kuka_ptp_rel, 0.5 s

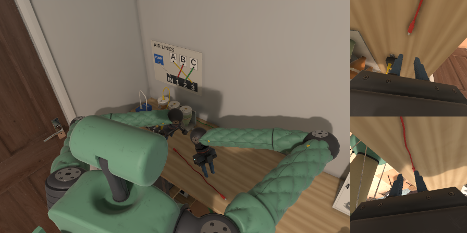R joints 92 32 -108 119 -85 95 31, 565 -94 114, -23 -33 -91, 82 -57 0, 30. L joints 70 43 -80 109 -122 105 -51, 757 217 107, 14 34 -93, -92 39 0, 30. Torso joints 717. Base. Camera -198 -292 1094, 71 34 -61, 38 -92 -6

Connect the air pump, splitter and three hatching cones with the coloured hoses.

R: PTP_REL {A1 -1.86, A2 3.66, A3 -5.37, A4 2.17, A5 -2.64, A6 3.92, A7 -2.68}
L: PTP_REL {A1 -0.67, A2 -3.26, A3 -4.06, A4 0.36, A5 -5.94, A6 -1.02, A7 -2.42}
